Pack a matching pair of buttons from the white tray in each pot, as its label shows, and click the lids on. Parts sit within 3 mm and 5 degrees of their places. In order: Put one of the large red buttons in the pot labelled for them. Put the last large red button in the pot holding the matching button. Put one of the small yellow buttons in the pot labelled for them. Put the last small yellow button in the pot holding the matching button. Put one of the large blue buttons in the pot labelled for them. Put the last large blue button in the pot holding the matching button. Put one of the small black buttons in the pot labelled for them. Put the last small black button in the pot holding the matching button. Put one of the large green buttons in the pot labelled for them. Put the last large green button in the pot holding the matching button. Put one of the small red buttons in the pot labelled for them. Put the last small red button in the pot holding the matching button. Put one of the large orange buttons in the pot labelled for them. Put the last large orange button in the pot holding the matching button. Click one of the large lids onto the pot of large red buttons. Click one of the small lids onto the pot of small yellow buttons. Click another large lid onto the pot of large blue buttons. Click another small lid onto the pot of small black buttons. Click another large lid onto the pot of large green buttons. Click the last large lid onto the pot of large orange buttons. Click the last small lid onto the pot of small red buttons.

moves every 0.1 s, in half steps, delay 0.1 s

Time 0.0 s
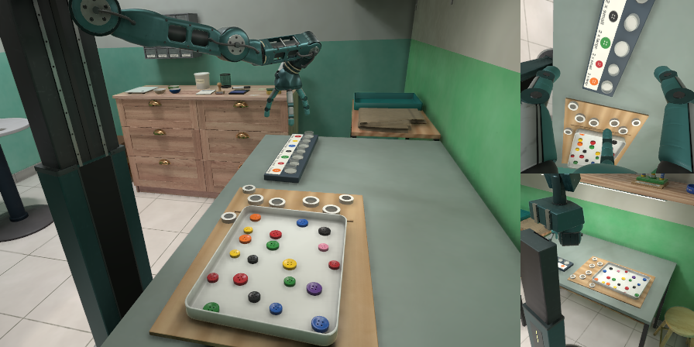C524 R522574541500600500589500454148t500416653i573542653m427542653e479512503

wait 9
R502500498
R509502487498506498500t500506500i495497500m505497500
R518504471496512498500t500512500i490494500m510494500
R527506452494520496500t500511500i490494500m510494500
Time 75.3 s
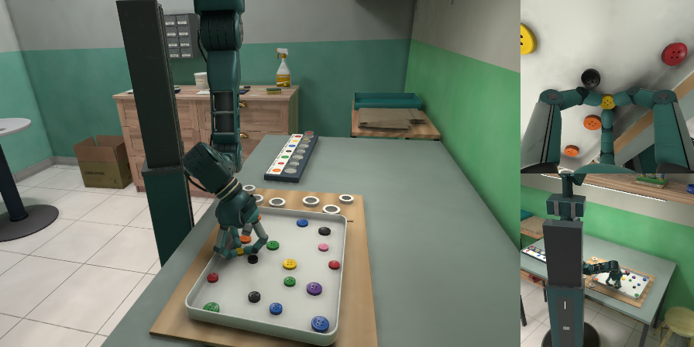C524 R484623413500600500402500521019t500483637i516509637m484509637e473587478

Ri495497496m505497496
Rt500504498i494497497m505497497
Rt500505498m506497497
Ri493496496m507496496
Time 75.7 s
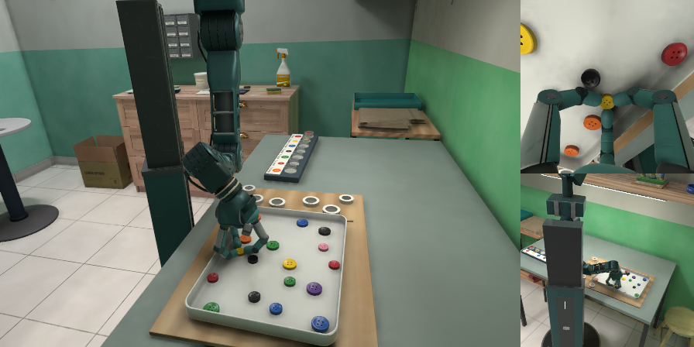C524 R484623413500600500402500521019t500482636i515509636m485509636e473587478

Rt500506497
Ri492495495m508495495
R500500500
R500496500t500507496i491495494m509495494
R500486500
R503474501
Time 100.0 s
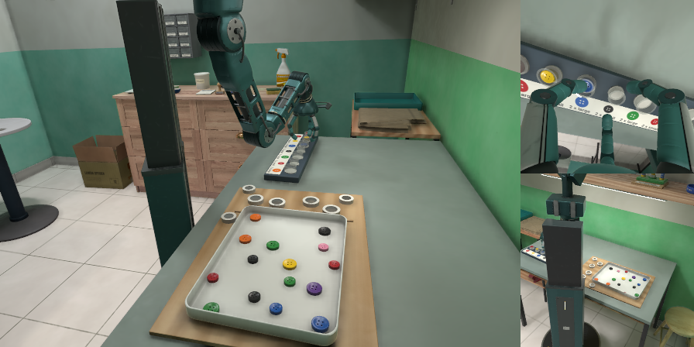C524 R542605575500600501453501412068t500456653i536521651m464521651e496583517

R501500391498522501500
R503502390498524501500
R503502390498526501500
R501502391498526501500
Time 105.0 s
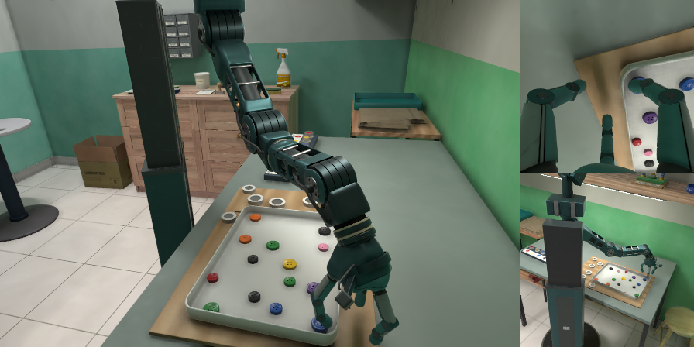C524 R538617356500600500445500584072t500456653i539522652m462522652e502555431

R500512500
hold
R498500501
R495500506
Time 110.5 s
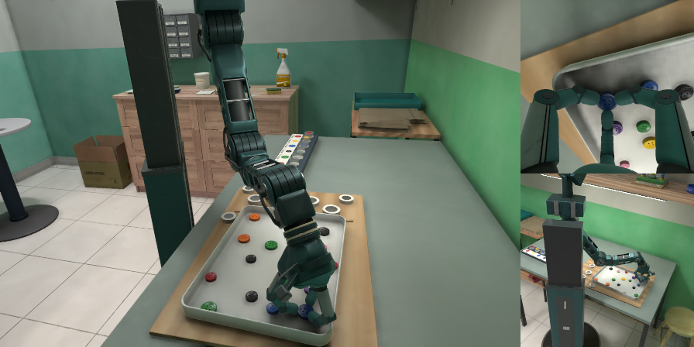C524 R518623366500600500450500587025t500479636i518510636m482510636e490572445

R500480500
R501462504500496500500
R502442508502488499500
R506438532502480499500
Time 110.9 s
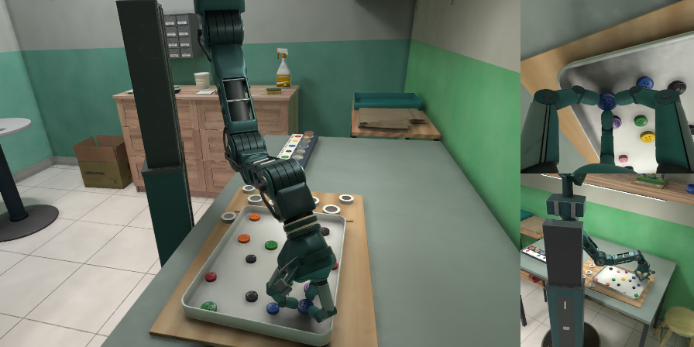C524 R518618367500600500449500586025t500479637i518510636m482510636e490571444

R511454570500476500500
R518476599500472500500
R522490610500470500500
R521500613502470499500
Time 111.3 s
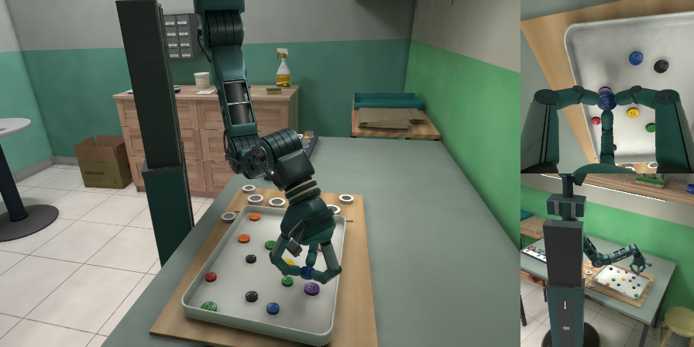C524 R521608379500600499435501576025t500479637i518510636m482510636e489576451

R520502611503470501500
R521502609503468501500
R522502610502466499500
R520504611502466499500
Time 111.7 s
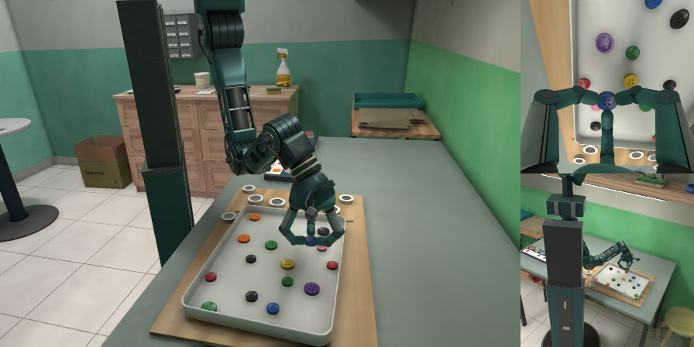C524 R525608403500600499419500559025t500479637i518510636m482510636e487583466

R520502611503468501500
R520502611503470501500
R520502611502470499500
R521502609502470499500
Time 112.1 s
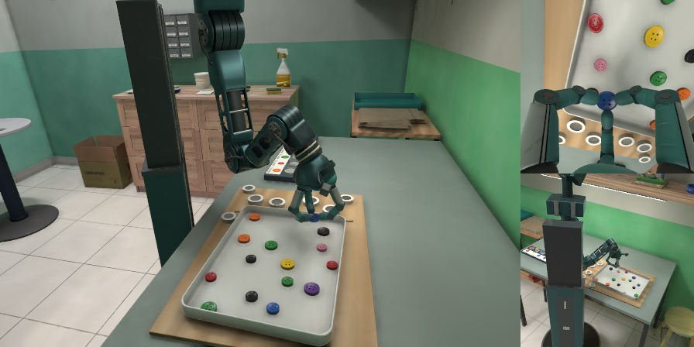C524 R530608430500600499406500535025t500479637i518510636m482510636e482588484

R521500609502470499500
R521500609502470499500
R519500609502468499500
R519500609502466499500
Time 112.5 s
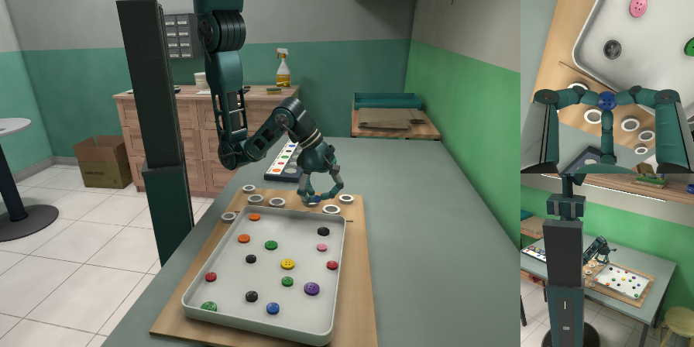C524 R534608451500600499401500516025t500479637i518510636m482510636e478589491

R521500609502466499500
R521502609502466499500
R521502609502466499500
R518500610503466501500
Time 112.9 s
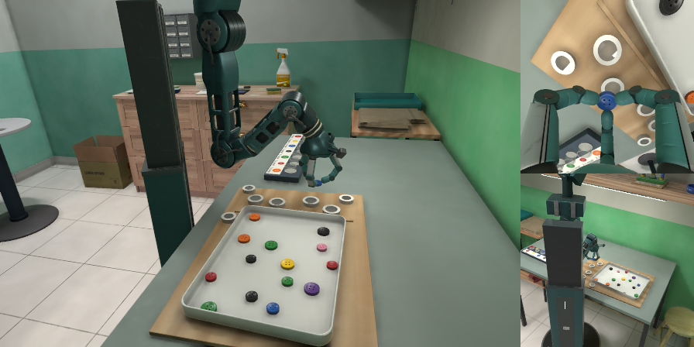C524 R538608475500600499401500490025t500479637i518510636m482510636e472589495

R511500610503466501500
R507500611504466499500
R503500610504466499500
R503500610502466499500
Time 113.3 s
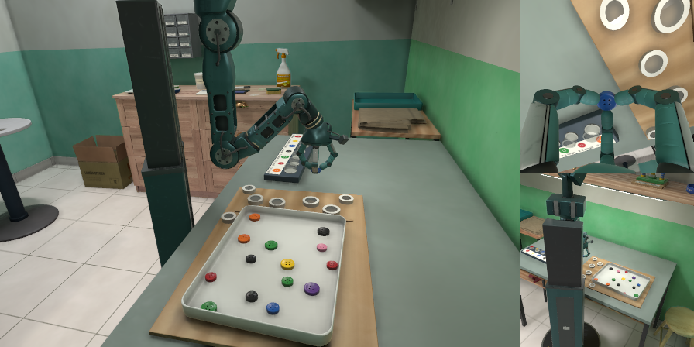C524 R541608499500600499406499465025t500479637i518510636m482510636e471589494

R504500612502466499500
R504500612502466499500
R504502612503464501500
R504502612503466501500
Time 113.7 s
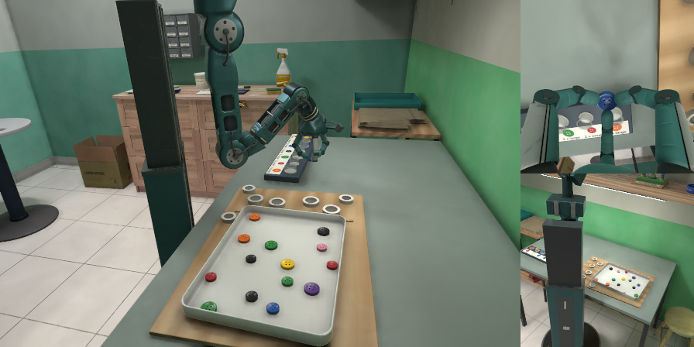C524 R541608522500600499419500442025t500479637i518510636m482510636e476589495

R502500615502468499500
R502498613502470499500
R504500612502470499500
R504500614503472501500i491493494m509494495
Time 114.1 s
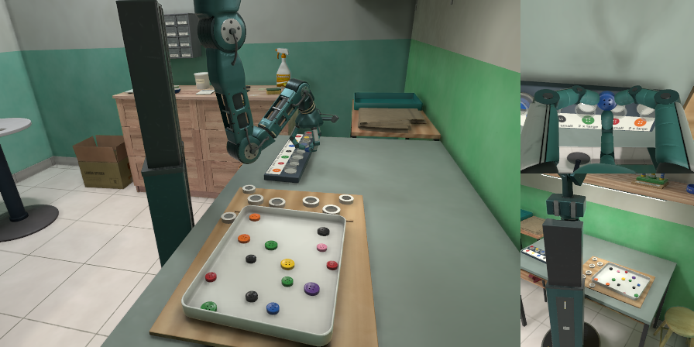C524 R541608547500600499435499424025t500479637i518510636m482510636e485588502

R502500613503476501500
R503500610502480499500
R503500604502484499500i491493493m509494494
R501500592502486499500i491493494m509494494
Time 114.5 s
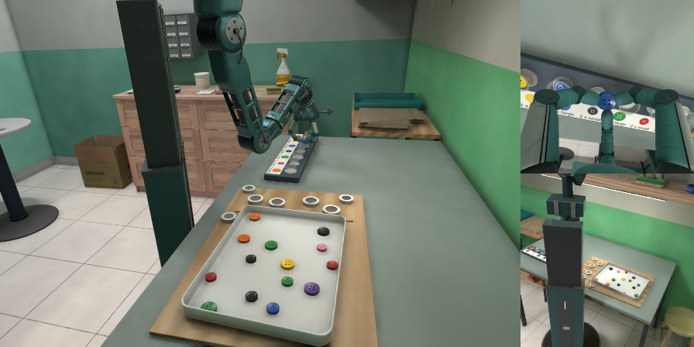C524 R541608571500600499451499413025t500479637i518510636m482510637e494584514

R502504575502486499500i491493494m509494494
R502508552502490499500i491493494m509494494
R501510531i491493494m509494494
R500508515i491493494m509494494
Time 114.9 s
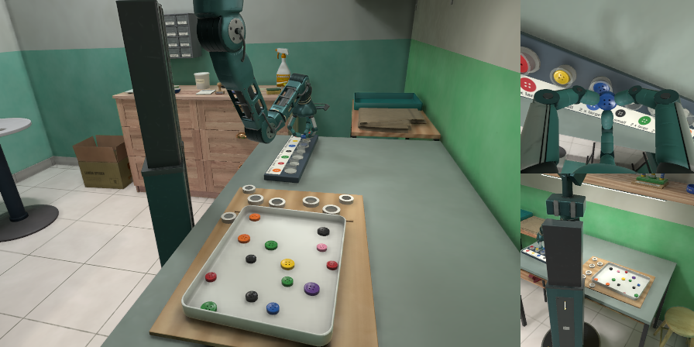C524 R541609587500600499459499409025t500479637i518510636m482510637e498580524

Ri491493494m509494494
Ri491493494m509494494
Ri491493494m509494494
Ri491493494m509493494
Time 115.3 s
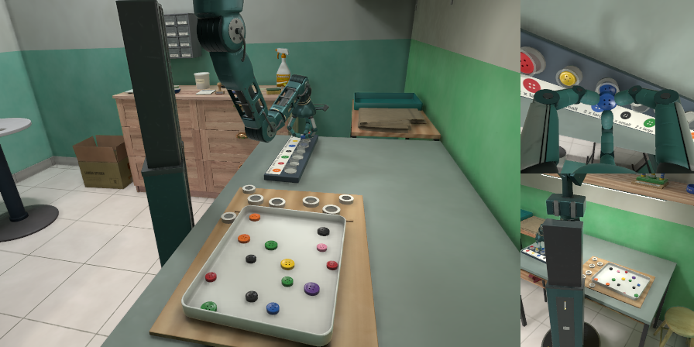C524 R541610589500600500460500409025t500479637i518510637m482510637e498580525

Ri491493494m509493494
Ri491493494m509493494
Ri491493494m509493494
Ri491493494m509493494
Ri491493494m509493494
Ri491493494m509493494
R500504500i491493494m509493494
R502510499i491493493m509493493
R502516499i491493493m509493493
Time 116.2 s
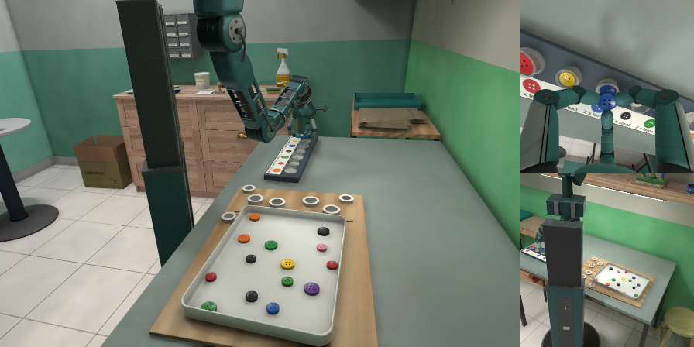C524 R541611589500600500459500409025t500479637i518510637m482510637e498580525

R500520500i491493494m509493494
R500518500i491493494m509493494
R500512500i491493494m509493494
R500508500i491493494m509493494
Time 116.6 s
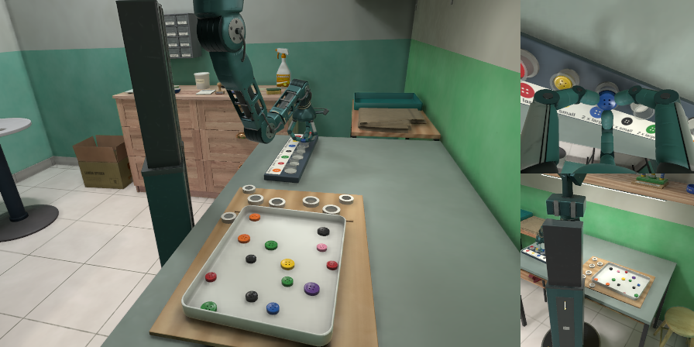C524 R541615589500600500459500409025t500479637i518510637m482510637e497580524

Ri491493494m509493494
Ri491493493m509493493
Ri491493493m509493493
Ri491493494m509493494
Rt500503498i495496497m505496497
Rt500501500i499500500m501500500
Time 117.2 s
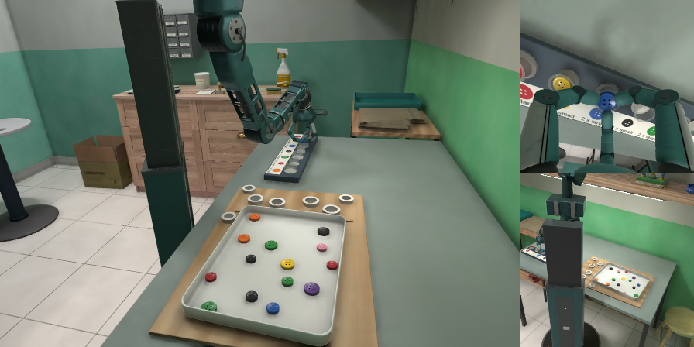C524 R541615589500600500459500409025t500479637i518510637m482510637e497581524

Rt500499500i501500500m499500500
Rt500498500i502501500m498501500
Rt500497500i503502500m497502500
hold
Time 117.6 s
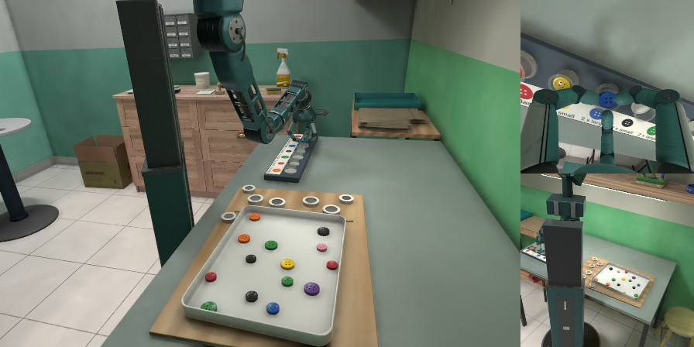C524 R541615589500600500459500409027t500477637i519511637m481511637e497581523

hold
hold
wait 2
R499490498t500503499i498499499m502499499
R500478492t500505498i495497497m505497497
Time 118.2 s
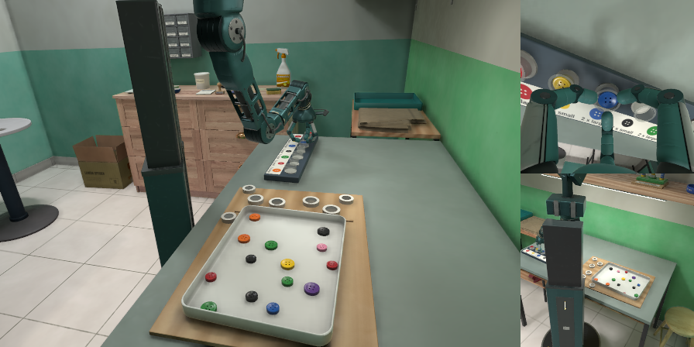C524 R541615589500600500460500409032t500476637i521512637m479512637e497581524

R501474468500506500500t500502499i498499499m502499499
R499476442500510500500t500503499i496498498m504498498
R497484417500512500500t500499501i501500501m499501501
R496492401500514500500
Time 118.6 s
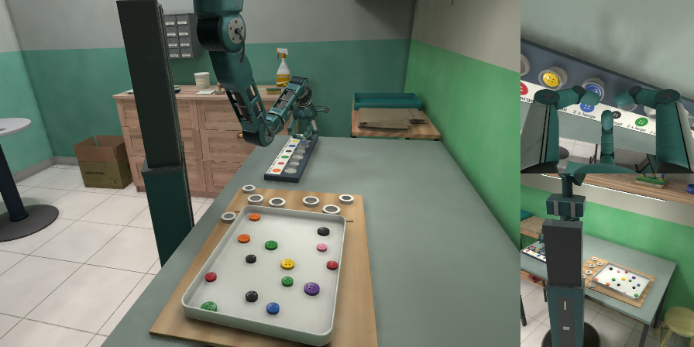C524 R541610580500600500455500411024t500480635i517510635m483510635e496582520

R496498392498516501500
R496500392498518501500
R496502394498520501500
R496502394498522501500
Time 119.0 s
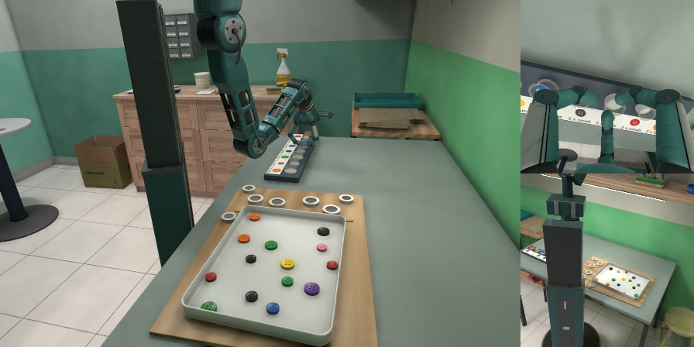C524 R540610557500600501444501417026t500478636i518511636m481511636e489587507

R498500394498524501500
R498500394498524501500
R498500394500524500500
R496500394498524501500
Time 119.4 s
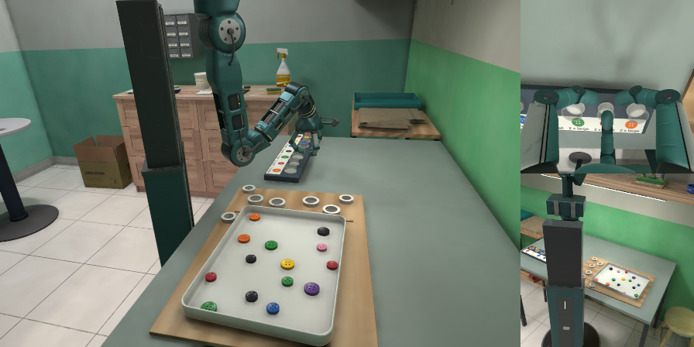C524 R540610534500600501430501428026t500478636i518511636m481511636e480589497

R496502394498524501500
R498502394498524501500
R498500394498524501500
R498500392497522499500
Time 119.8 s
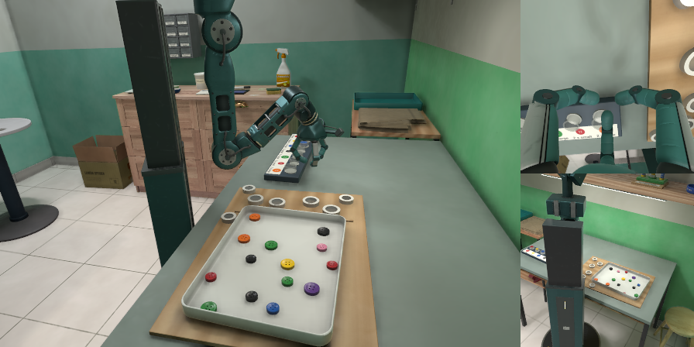C524 R539610511500600501418500442026t500478636i519511636m481511636e471589493

R496500392497522499500
R496500394498524501500
R490500394498524501500
R484502394498524501500
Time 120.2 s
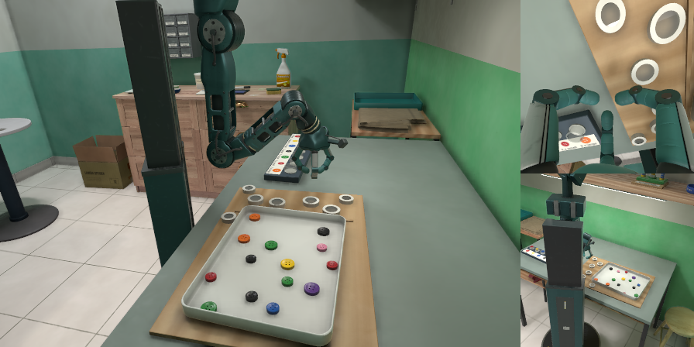C524 R538610488500600501409501458026t500478636i519511636m481511636e469589495

R476502396498524501500
R466500399498522501500
R457500402498522501500
R450500407498524501500
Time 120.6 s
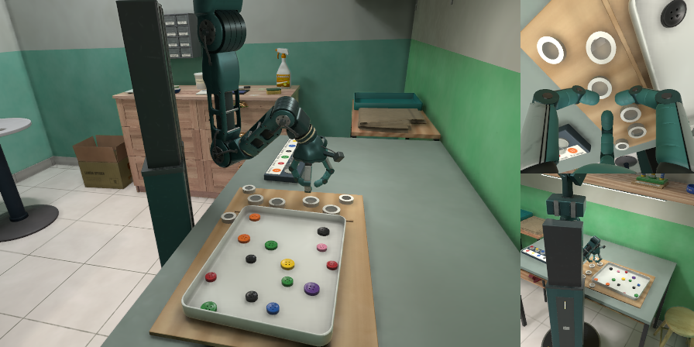C524 R530610463501600501403501476026t500478636i519511636m481511636e473589496

R445500410499522503500
R441500412499520503500
R440500410498518501500
R440500410498518501500
